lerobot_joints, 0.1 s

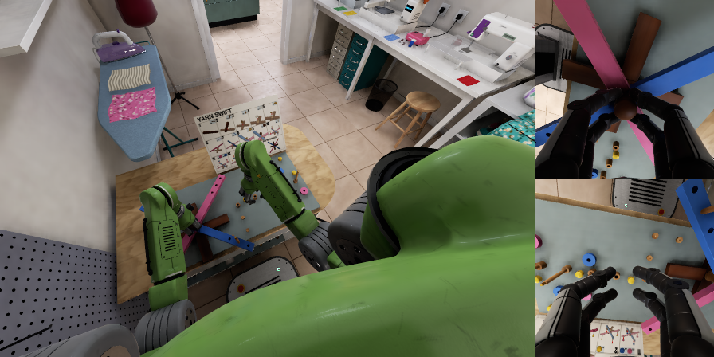R joints -14 -40 82 69 124 144 37, 397 -112 163, -1 2 -100, -18 98 2, 23, tips 18 -19 147, 18 19 146, -18 19 146, -18 -19 146. L joints -6 -41 78 64 136 126 -19, 407 160 104, 0 -1 -100, 95 32 0, 8, tips 19 13 147, 18 -11 146, -18 -10 145, -18 10 146. Torso joints 694. Base. Camera 93 -28 815, 47 -21 -86, -42 -91 0
{"right_j1.pos": -14.1, "right_j2.pos": -40.0, "right_j3.pos": 81.6, "right_j4.pos": 69.2, "right_j5.pos": 124.3, "right_j6.pos": 144.2, "right_j7.pos": 37.3, "right_grip.pos": 18, "right_thumb_x.pos": 18.1, "right_thumb_y.pos": -19.4, "right_thumb_z.pos": 146.9, "right_index_x.pos": 18.4, "right_index_y.pos": 19.1, "right_index_z.pos": 146.5, "right_middle_x.pos": -18.4, "right_middle_y.pos": 19.4, "right_middle_z.pos": 146.3, "right_ring_x.pos": -18.4, "right_ring_y.pos": -19.5, "right_ring_z.pos": 146.1, "left_j1.pos": -6.2, "left_j2.pos": -40.9, "left_j3.pos": 78.4, "left_j4.pos": 63.7, "left_j5.pos": 136.0, "left_j6.pos": 126.1, "left_j7.pos": -19.5, "left_grip.pos": 6, "left_thumb_x.pos": 18.7, "left_thumb_y.pos": 12.7, "left_thumb_z.pos": 146.8, "left_index_x.pos": 18.4, "left_index_y.pos": -11.3, "left_index_z.pos": 146.3, "left_middle_x.pos": -18.4, "left_middle_y.pos": -9.6, "left_middle_z.pos": 145.2, "left_ring_x.pos": -18.4, "left_ring_y.pos": 9.7, "left_ring_z.pos": 146.1, "t1.pos": 694.0, "forward.pos": 0.0, "left.pos": 0.0, "turn_left.pos": 0.0}

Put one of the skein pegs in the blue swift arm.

{"right_j1.pos": -7.1, "right_j2.pos": -33.3, "right_j3.pos": 79.2, "right_j4.pos": 62.4, "right_j5.pos": 127.5, "right_j6.pos": 138.5, "right_j7.pos": 31.1, "right_grip.pos": 18, "right_thumb_x.pos": 18.0, "right_thumb_y.pos": -19.5, "right_thumb_z.pos": 146.9, "right_index_x.pos": 18.4, "right_index_y.pos": 19.4, "right_index_z.pos": 146.6, "right_middle_x.pos": -18.4, "right_middle_y.pos": 19.3, "right_middle_z.pos": 146.3, "right_ring_x.pos": -18.4, "right_ring_y.pos": -19.2, "right_ring_z.pos": 146.1, "left_j1.pos": -6.2, "left_j2.pos": -40.7, "left_j3.pos": 78.1, "left_j4.pos": 63.6, "left_j5.pos": 136.2, "left_j6.pos": 125.9, "left_j7.pos": -19.3, "left_grip.pos": 0, "left_thumb_x.pos": 17.7, "left_thumb_y.pos": 9.8, "left_thumb_z.pos": 145.8, "left_index_x.pos": 20.4, "left_index_y.pos": -5.6, "left_index_z.pos": 143.9, "left_middle_x.pos": -16.4, "left_middle_y.pos": -7.4, "left_middle_z.pos": 144.7, "left_ring_x.pos": -16.4, "left_ring_y.pos": 6.5, "left_ring_z.pos": 144.9, "t1.pos": 695.6, "forward.pos": 0.0, "left.pos": -0.1, "turn_left.pos": 0.0}
